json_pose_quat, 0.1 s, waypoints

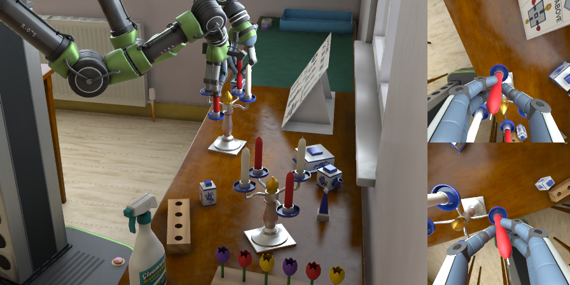R 508 206 955, 0 -9 -100, 4 -100 9, 3, tips 0 -10 144, 12 11 146, -12 9 146. L 498 389 955, -6 3 -100, 98 -17 -7, 3, tips 0 10 144, 12 -11 146, -12 -10 145. Base. Camera 1174 -1132 1578, -40 79 -47, 89 45 0
{"right": {"position": [0.508, 0.206, 0.955], "rotation": [0.044, 0.999, 0.018, -0.001], "gripper": 0.003, "thumb": [0.000, -0.010, 0.144], "index": [0.012, 0.011, 0.146], "middle": [-0.012, 0.009, 0.146]}, "left": {"position": [0.498, 0.389, 0.955], "rotation": [0.033, -0.764, -0.645, 0.012], "gripper": 0.003, "thumb": [0.000, 0.010, 0.144], "index": [0.012, -0.011, 0.146], "middle": [-0.012, -0.010, 0.145]}, "base": [0.000, 0.000, 0.000]}

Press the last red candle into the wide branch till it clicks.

{"right": {"position": [0.508, 0.206, 0.938], "rotation": [0.036, 0.999, 0.018, -0.002], "gripper": 0.000, "thumb": [0.000, 0.008, 0.135], "index": [0.012, -0.004, 0.140], "middle": [-0.012, -0.008, 0.139]}, "left": {"position": [0.498, 0.389, 0.937], "rotation": [0.027, -0.764, -0.645, 0.009], "gripper": 0.000, "thumb": [0.000, -0.006, 0.136], "index": [0.012, 0.006, 0.138], "middle": [-0.012, 0.004, 0.140]}, "base": [-0.001, -0.001, -0.001]}
